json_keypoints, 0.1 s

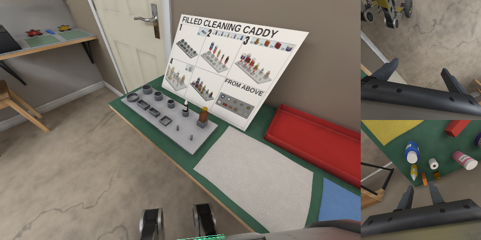R -68 -785 128, 17 -29 -94, 88 48 1, 39. L 272 419 135, 0 0 -100, 0 100 0, 110. Base. Head -5 48. Camera 118 -7 346, 67 -6 -74, -9 -100 0
{"right": {"points": [-88.1, -750.3, 240.9, -93.3, -799.4, 127.6, -41.7, -770.9, 128.2]}, "left": {"points": [272.3, 419.0, 255.3, 272.3, 483.8, 135.2, 272.2, 353.8, 135.4]}, "base": [0.0, 0.0, 0.000], "head": [-0.086, 0.837]}

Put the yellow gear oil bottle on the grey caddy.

{"right": {"points": [-99.6, -763.7, 209.3, -106.3, -813.6, 96.5, -54.5, -785.3, 96.3]}, "left": {"points": [272.4, 418.8, 255.4, 272.5, 483.8, 135.4, 272.4, 353.8, 135.4]}}
